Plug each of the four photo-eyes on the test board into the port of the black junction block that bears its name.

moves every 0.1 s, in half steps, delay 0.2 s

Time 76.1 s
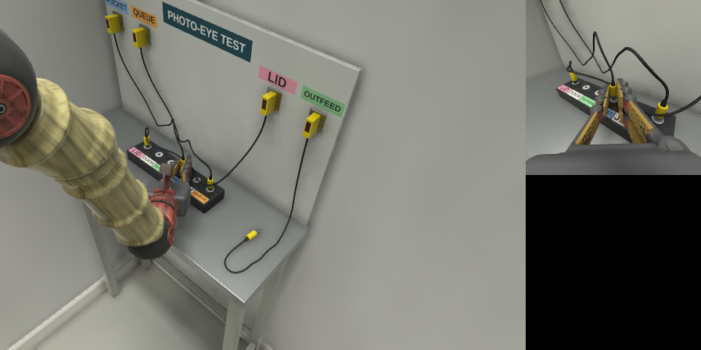C542 R470647413504523597600500496014e447536307

R497524490492500501500
hold
hold
R498510493497500500500
R500502497500500500500
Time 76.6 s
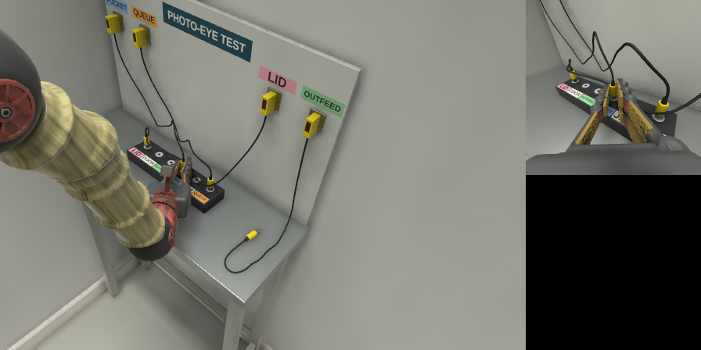C542 R470648413504523597600500496014e448537308

R501498498500500500500
R501492498500500500500
Re510494523
Re510496523
hold
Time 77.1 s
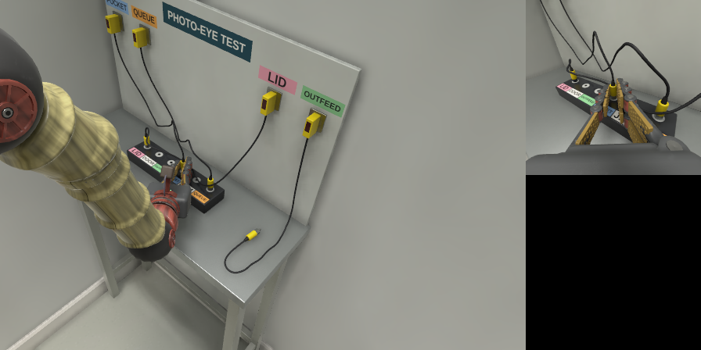C542 R470648413504523597600500496014e448536308

hold
R501492498503500500511
hold
hold
hold
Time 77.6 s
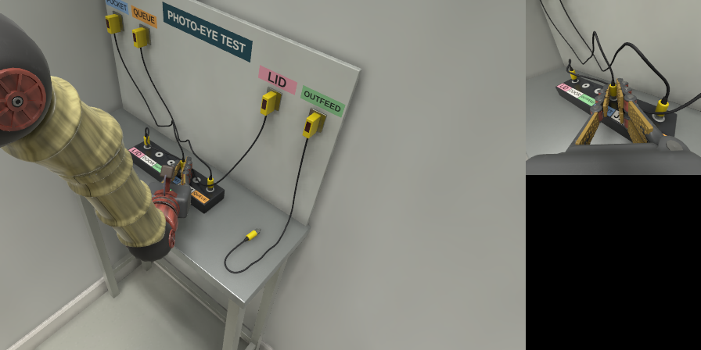C542 R470648413504523597600500496014e448536309

R501496498
hold
R501498496
R500494483
R500490463
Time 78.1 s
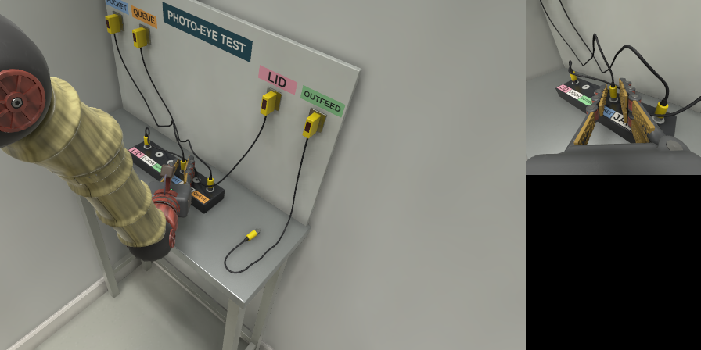C542 R470647413504522598600500496025e448536309

R506480432
R510476407498494496500
R510472417493478480500
R506476442487460460500
R505482466484450451500
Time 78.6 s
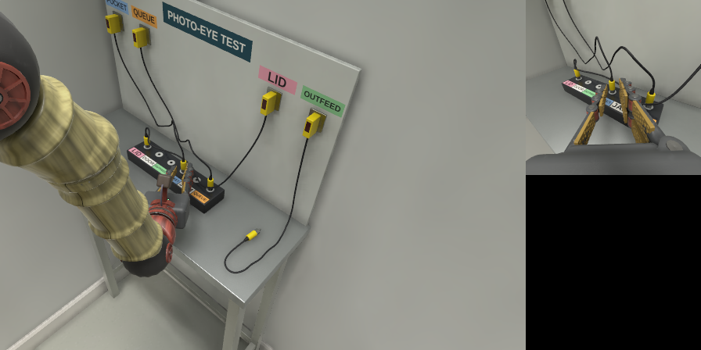C542 R471644399502523597600498499025e451528300

R506486475481446448500
R513486480481446448500
R518486479481446446500
R525488476481446446500
R532488477481446448500
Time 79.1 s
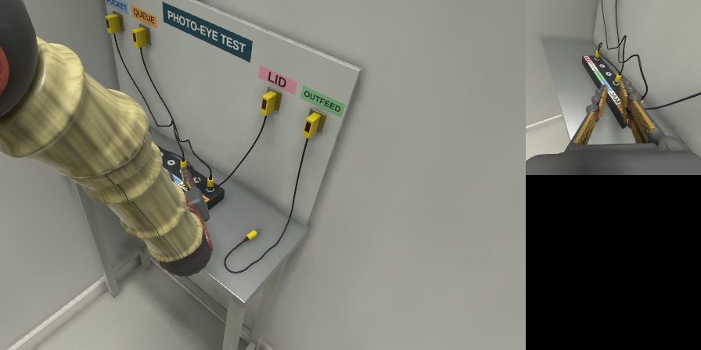C542 R472640391475542587582461542025e458517294

R538490476481446448500
R542494477480446447500
R548494476481446446500
R552496474482446447500
R555498474482446447500
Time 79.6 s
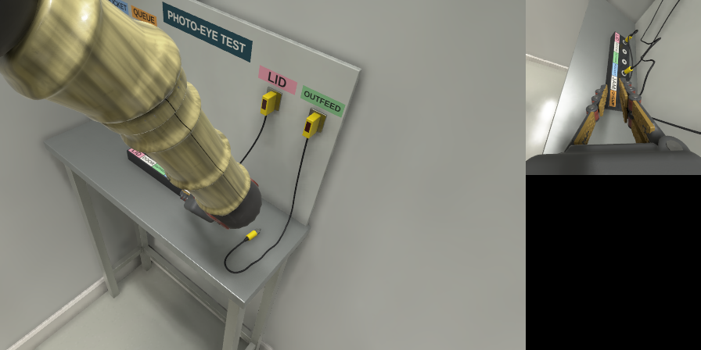C542 R480639386465566566537445575025e460509294

R556500472480448447500
R559502474480448447500
R559506474482448447500
R559510474482448447500
R558512473482448447500
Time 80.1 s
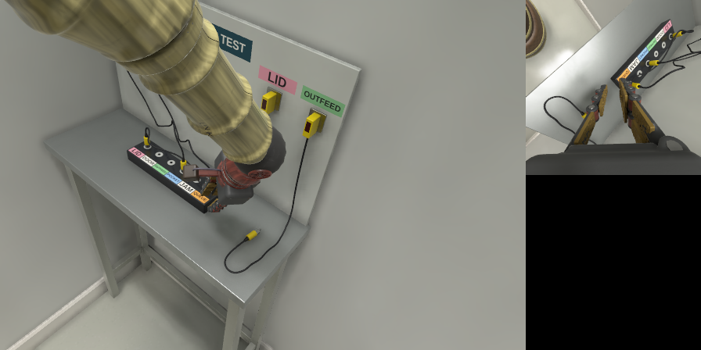C542 R495640378478591536469458585025e461502298

R558516476482448447500
R557522478483452450500
R551534486488466463500
R544542491492480477500
R531540496
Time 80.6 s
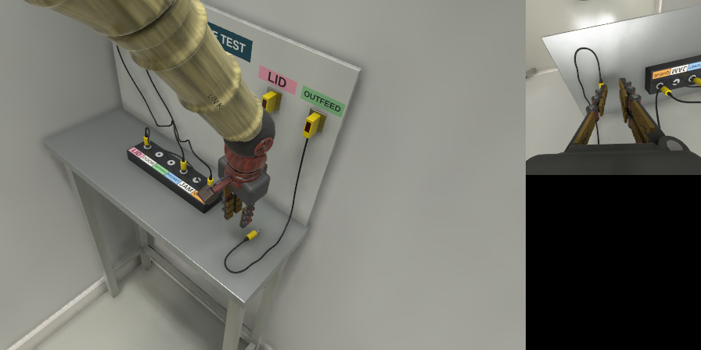C542 R510645372508598519424493565025e459502302

R517528498
R506512499
hold
hold
hold
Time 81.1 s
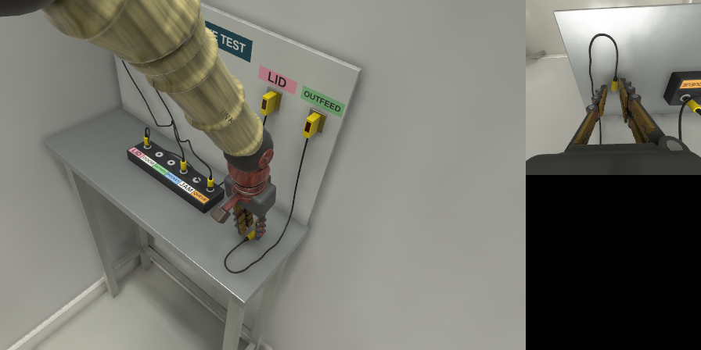C542 R515653372513598517421500561025e462506305

hold
hold
hold
hold
R498500499500506500500
R497504500500514500500
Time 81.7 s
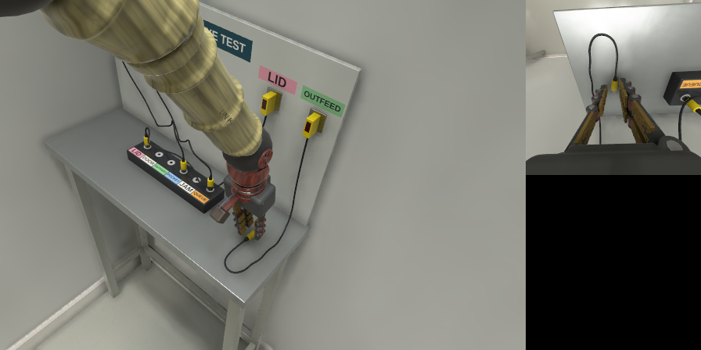C542 R515653372513598517421500561025e462506305

R498506503500518500500
R498506503500516500500
R496506502500510500500
R497508498
R498506499
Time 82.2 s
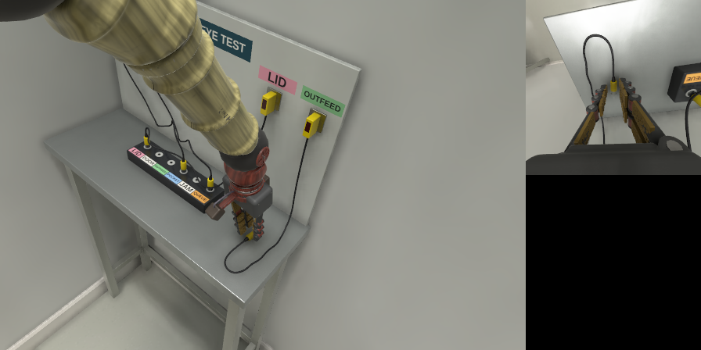C542 R515655373515598515428500570025e462508307

R500506497
R500506500
R500508497
R498506499
R498504499
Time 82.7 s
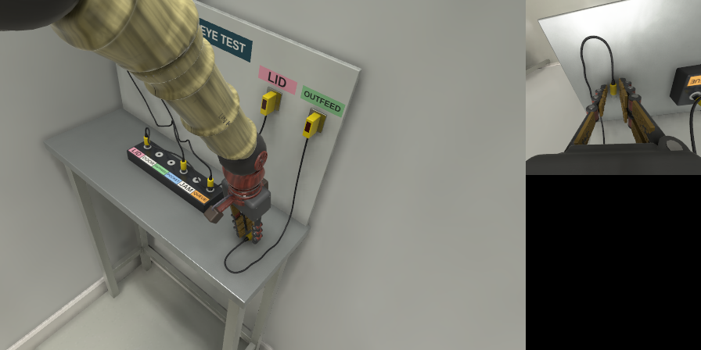C542 R515657373515598515429500570025e462510307

R500496497
R500496497
hold
hold
hold
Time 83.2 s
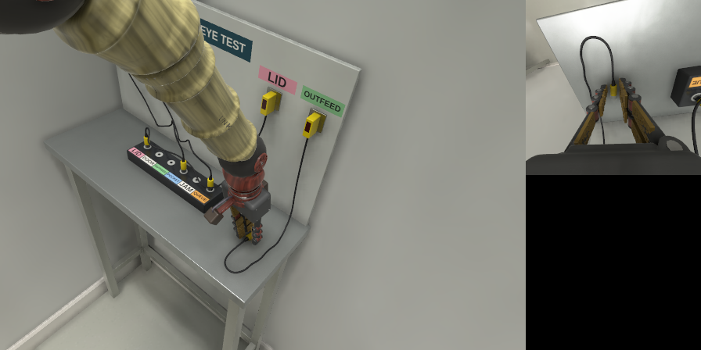C542 R515658372515598515428500570025e462510308

hold
hold
R498498499
R500500500500500500475
hold
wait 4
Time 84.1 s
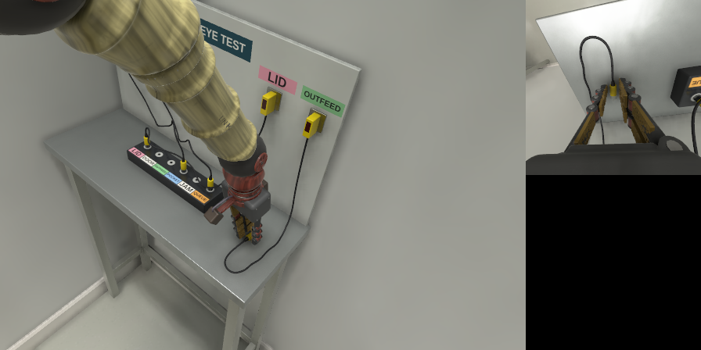C542 R515658373515598515428500570023e463510308

hold
hold
R500496497
R498488496
R500478497
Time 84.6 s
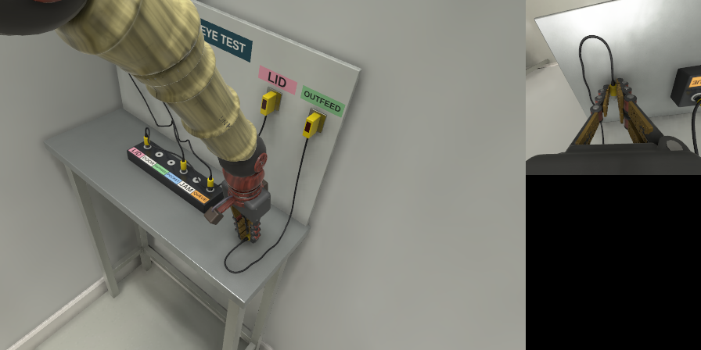C542 R515658373515598515429500570014e463510308

R500466497
R500462497
R498462499
R498468499
R500478500
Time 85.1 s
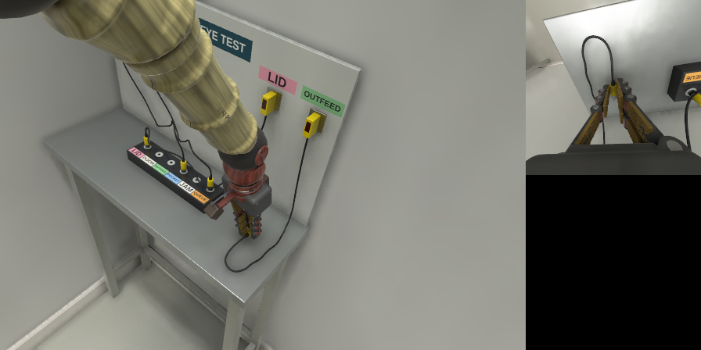C542 R515652372515598516429500570014e461506305

hold
hold
hold
R492482494498498499500
R482468491495494494500
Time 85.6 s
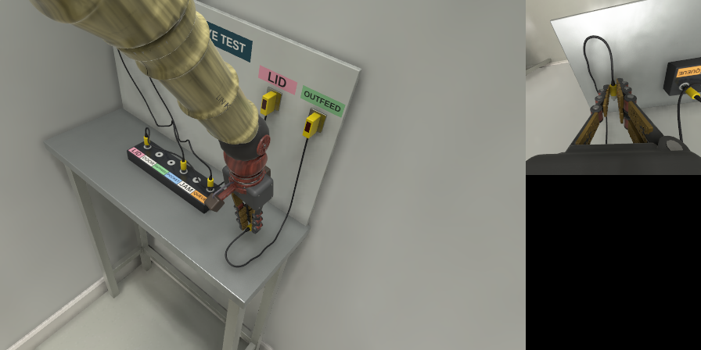C542 R515649373515598515429500570014e460504305

R466458492486478482500
R454460495476462472500
R445466504468452463500
R442474507464448461500
R443478510464446458500
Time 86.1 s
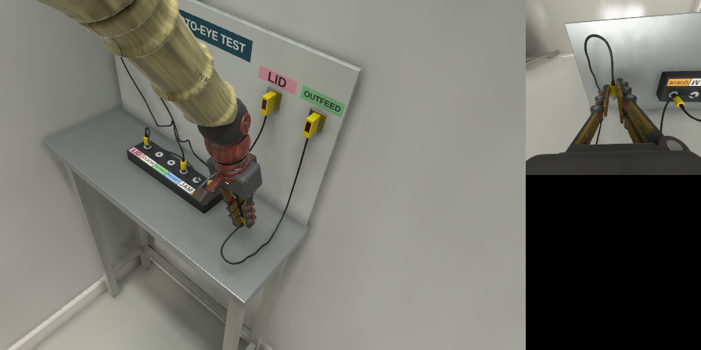C542 R508641372526596508418518555014e449499304

R442480511466444459500
R437484510466444459500
R435486514466446459500
R434490515466446459500
R434494521466446459500
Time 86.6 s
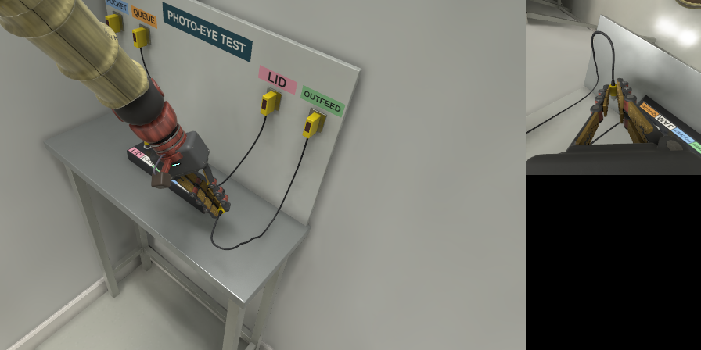C542 R494637375555584500416555507014e436501307

R433496522467446460500
R435498524467446460500
R438498526464446461500
R440502527466446459500
R443502532467446460500
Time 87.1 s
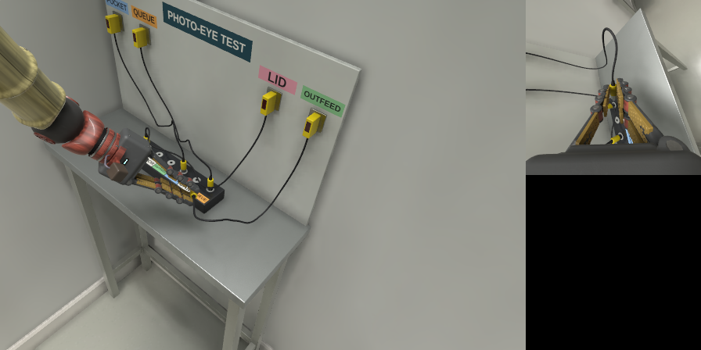C542 R477635381579560510450573454014e420508312

R445504534467446460500
R450504537466446459500
R454506538466444459500
R462508541466444459500
R468508543464444461500
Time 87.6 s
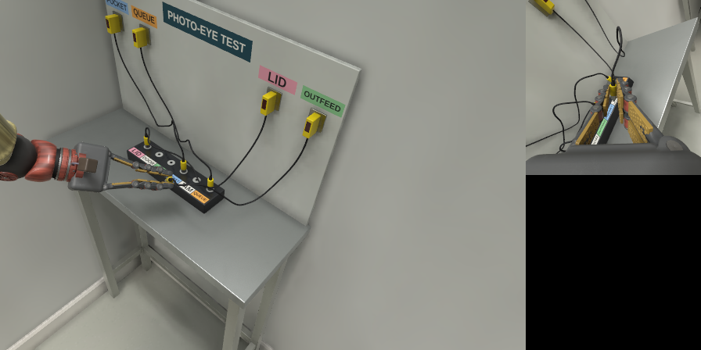C542 R461637391586535538512558419014e408520318

R476508545466444459500
R483506550466444459500
R493508560466446462500
R503508570470452467500
R518508573481468478500
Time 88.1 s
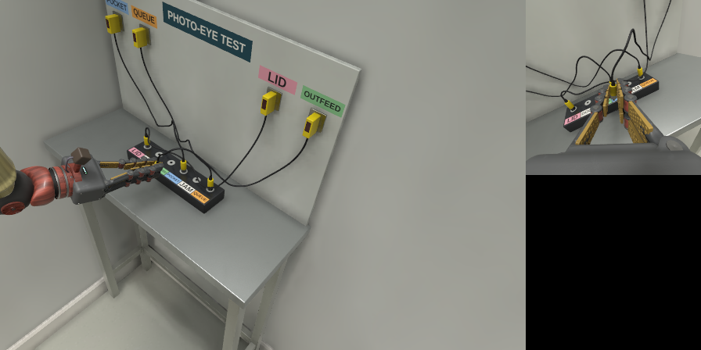C542 R453640404570523567565518426014e410525322

R527504568490484490500
R527500548
R522498527
R512500507
R507500500
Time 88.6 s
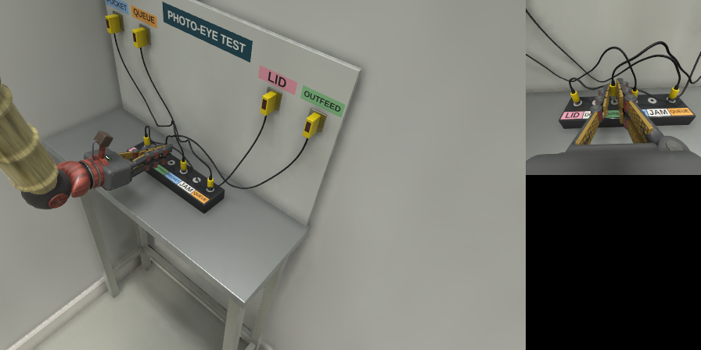C542 R457642420559524577579500439014e416528326

R502500497
Re500514497
R501498498
hold
hold
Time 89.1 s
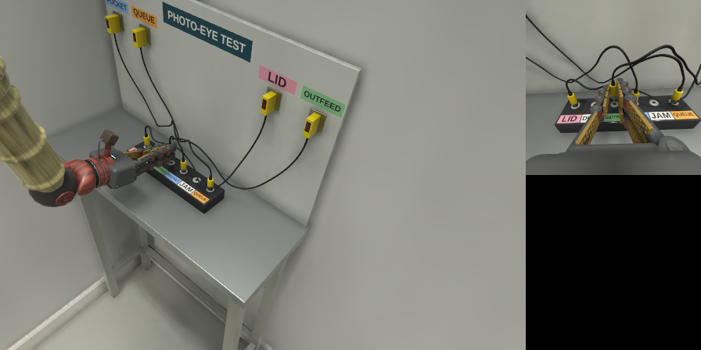C542 R458643421559524577579500439014e417530327

R502504497503500500500
R504510495504500498500
R504514495
R502508497
R500506497
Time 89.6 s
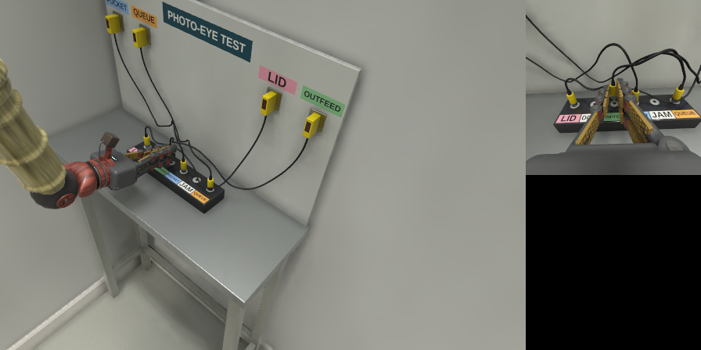C542 R458644421559523577579500439014e417532327

R501504496
R499506494497500500500
R500510493496500502500
R502514494
R502514494498500503500
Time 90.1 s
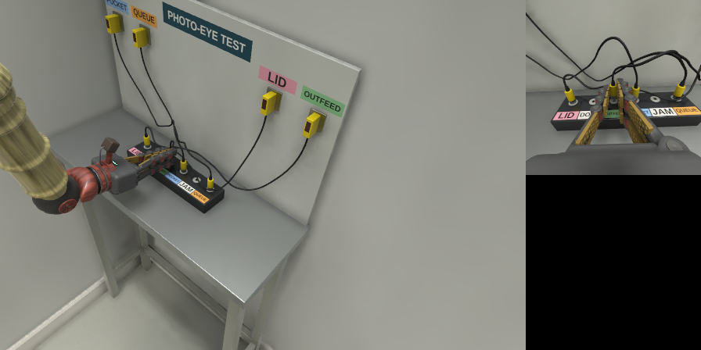C542 R458646421559522577579500439014e417534328

R502514494496500502500
R502518491
R502518491496500502500
R503518490495500504500
hold
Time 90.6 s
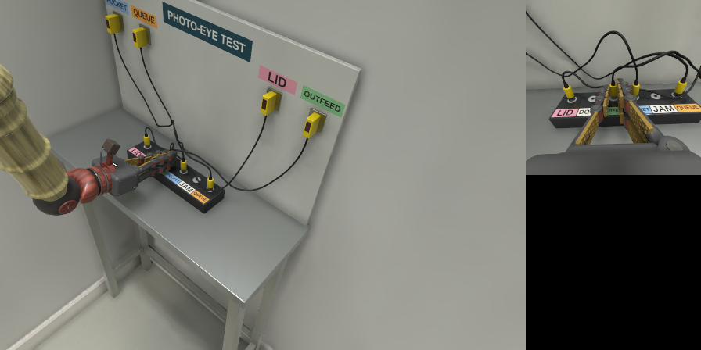C542 R458648421559522577579500439014e417535329

hold
R502512494496500502500
R502504497498500499500
R501498498
R502494501500500500500
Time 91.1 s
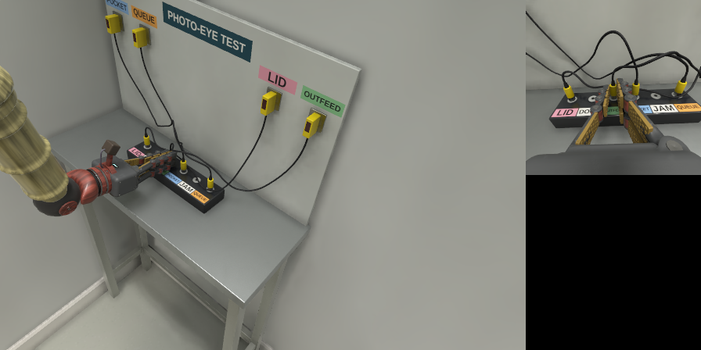C542 R458648421559522577579501439014e417535329

R502492501
hold
hold
R501496496500500500500
hold
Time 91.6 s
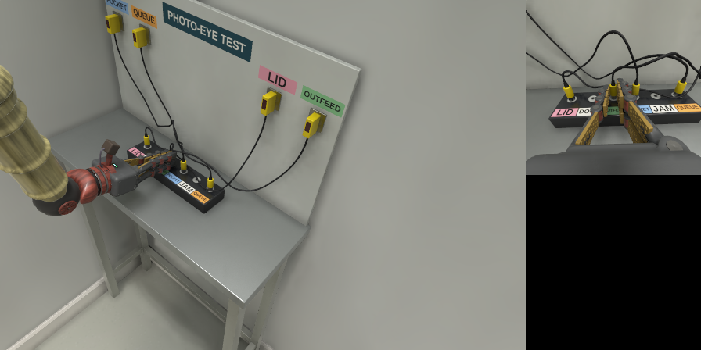C542 R458648421560523577579500439014e417535329

hold
hold
R501496496500500500511
hold
hold
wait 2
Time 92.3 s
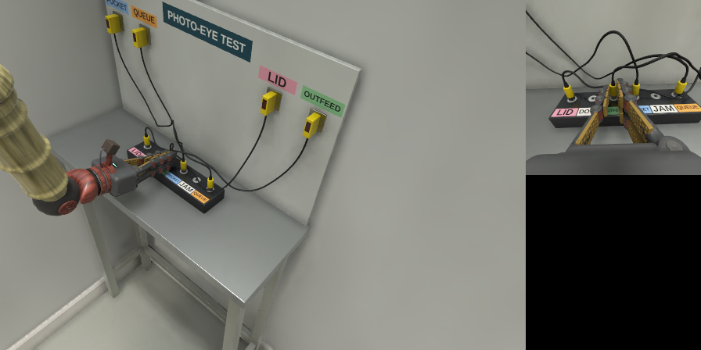C542 R458648421560523577579500439015e417535328

hold
R498494496
R491490488503500500500
R480484473503500500525
R466476449
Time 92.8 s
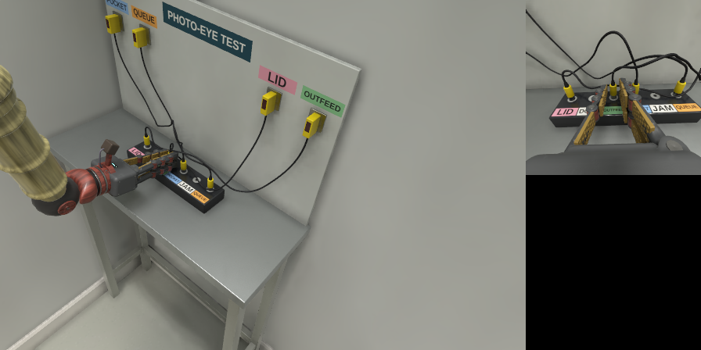C542 R457648420560522577579500439025e417534328

R452462434
R448454426
R452446434
R464448448
R475454464
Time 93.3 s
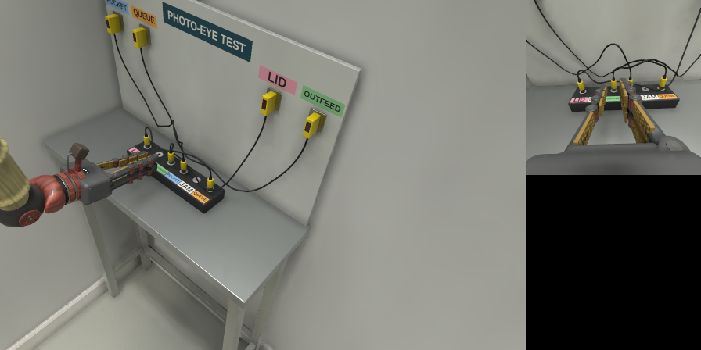C542 R446639405559522577579500439031e409524320

R487466478
R494478488
R499488494
R500494497
hold
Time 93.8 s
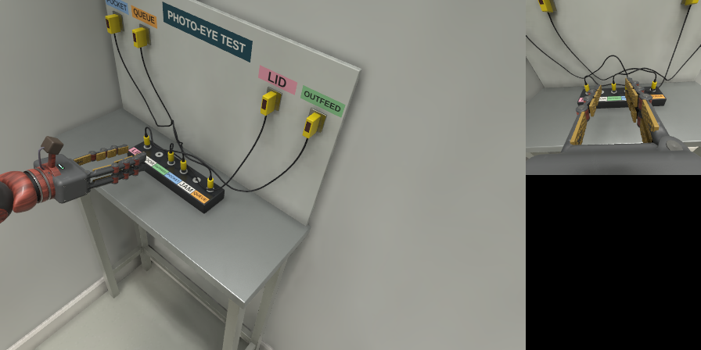C542 R442632400560522577579500439050e406517315

hold
R501496496
hold
hold
hold
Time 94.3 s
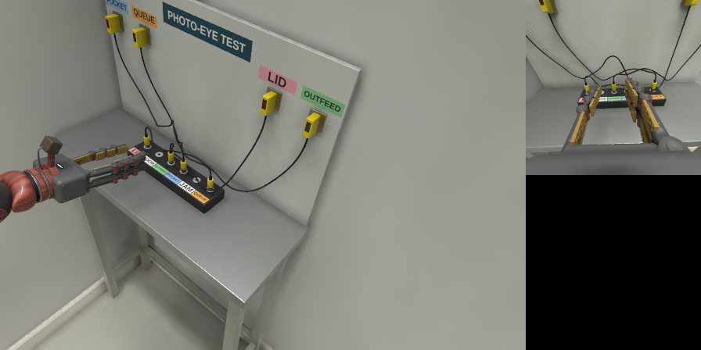C542 R442632400560522577579500439050e406517315

hold
hold
hold
hold
hold
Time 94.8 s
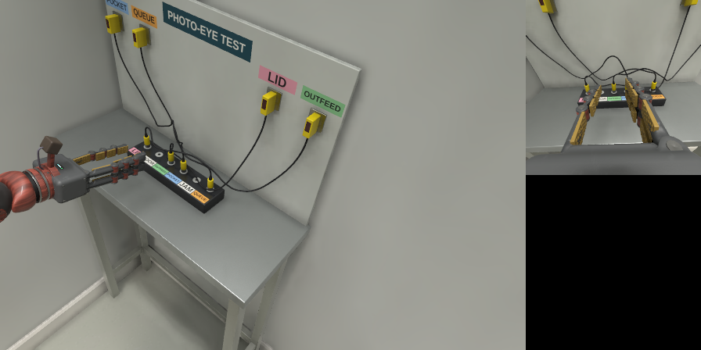C542 R442632400560522577579500439050e406517315

done
